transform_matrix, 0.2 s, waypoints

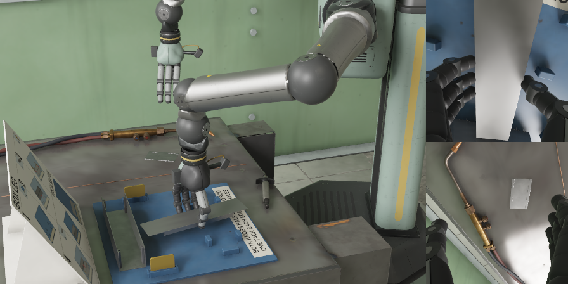R 559 -3 653, 0 0 -100, 0 100 0, 126, tips 0 -75 145, 23 74 147, 0 74 147, -23 74 147. L 434 464 510, 1 -2 -100, -55 84 -3, 55, tips 0 39 145, 23 -34 147, 0 -34 147, -23 -34 147. Base. Camera 238 1800 1330, 10 -90 -42, -99 -11 -1
right matrix: -1.000 0.001 -0.003 0.559 0.001 1.000 -0.002 -0.003 0.003 -0.002 -1.000 0.653; gripper: 0.126; thumb: 0.000 -0.075 0.145; index: 0.023 0.074 0.147; middle: 0.000 0.074 0.147; ring: -0.023 0.074 0.147
left matrix: -0.838 -0.546 0.011 0.434 -0.546 0.838 -0.023 0.464 0.003 -0.026 -1.000 0.510; gripper: 0.055; thumb: 0.000 0.039 0.145; index: 0.023 -0.034 0.147; middle: 0.000 -0.034 0.147; ring: -0.023 -0.034 0.147
base: 0.000 0.000 0.000

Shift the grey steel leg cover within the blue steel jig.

right matrix: -1.000 0.001 -0.001 0.559 0.001 1.000 -0.002 -0.003 0.001 -0.002 -1.000 0.653
left matrix: -0.833 -0.553 0.010 0.434 -0.553 0.833 -0.024 0.465 0.005 -0.026 -1.000 0.539; gripper: 0.040; thumb: 0.000 0.030 0.143; index: 0.023 -0.029 0.146; middle: 0.000 -0.029 0.146; ring: -0.023 -0.029 0.146
